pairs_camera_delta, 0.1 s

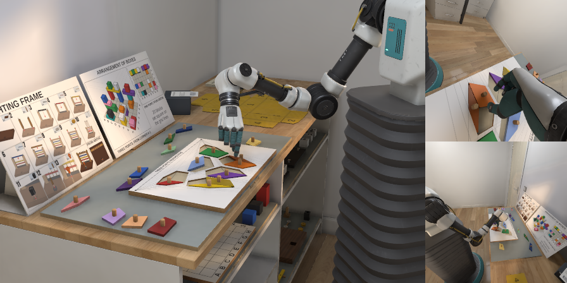R 70 27 1756, -2 95 32, 7 32 -94, 17, tips 15 24 124, 15 70 126, 7 44 71, -10 41 65, -22 40 59. Base. Camera 1567, 0 -94 -34

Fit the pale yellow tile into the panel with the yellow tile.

position x=+17 y=-18 z=+50 rotation rx=+0.3 ry=-2.1 rz=-1.5 grip=-1 thumb thumb_x=+0 thumb_y=+0 thumb_z=+0 index index_x=+0 index_y=+0 index_z=+0 middle middle_x=-1 middle_y=+0 middle_z=+1 ring ring_x=+0 ring_y=-1 ring_z=+0 little little_x=+1 little_y=-1 little_z=+1 | base forward=+0 left=+0 turn_left=+0.0
